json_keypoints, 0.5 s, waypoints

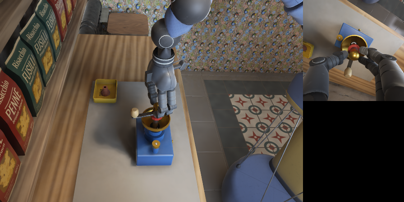R 793 -158 241, 0 0 -100, -10 100 0, 28, tips 0 -26 177, 15 24 178, -15 25 178. Camera 1049 344 843, -29 -63 -72, -93 36 7
{"arm": {"points": [792.6, -158.4, 360.8, 795.0, -181.9, 240.7, 790.3, -134.0, 240.8], "thumb": [0.0, -26.0, 176.8], "index": [15.2, 24.3, 178.1], "middle": [-15.2, 24.7, 178.4]}}

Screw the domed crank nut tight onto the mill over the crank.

{"arm": {"points": [793.4, -157.0, 361.2, 816.0, -167.3, 241.2, 772.2, -145.9, 241.1], "thumb": [0.0, -25.9, 176.8], "index": [15.2, 24.7, 178.2], "middle": [-15.2, 24.7, 178.5]}}
